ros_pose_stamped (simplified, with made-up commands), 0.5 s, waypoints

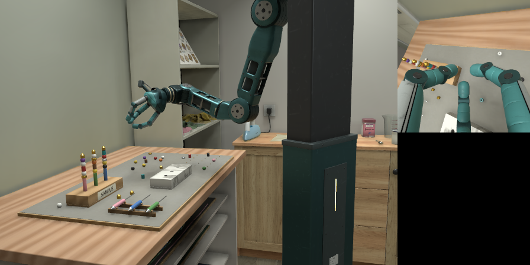R 466 328 227, 26 75 -60, 31 -66 -69, 23, tips 0 -19 152, 17 10 152, -17 10 152. Base. Camera -807 996 405, 78 -60 -16, -61 -79 -3
pose: {position: {x: 0.4661, y: 0.3278, z: 0.2272}, orientation: {x: -0.891, y: -0.086, z: -0.187, w: 0.405}}
gripper: {position: 0.0227}
thumb: {thumb_x: 0.0000, thumb_y: -0.0194, thumb_z: 0.1522}
index: {index_x: 0.0171, index_y: 0.0099, index_z: 0.1522}
middle: {middle_x: -0.0171, middle_y: 0.0099, middle_z: 0.1522}
base: {forward: 0.0000, left: 0.0000, turn_left: 0.000}

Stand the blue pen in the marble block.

pose: {position: {x: 0.4654, y: 0.3288, z: 0.2272}, orientation: {x: -0.891, y: -0.086, z: -0.187, w: 0.404}}
gripper: {position: 0.0231}
thumb: {thumb_x: 0.0000, thumb_y: -0.0193, thumb_z: 0.1522}
index: {index_x: 0.0173, index_y: 0.0102, index_z: 0.1524}
middle: {middle_x: -0.0173, middle_y: 0.0102, middle_z: 0.1524}
base: {forward: 0.0006, left: 0.0000, turn_left: 0.273}
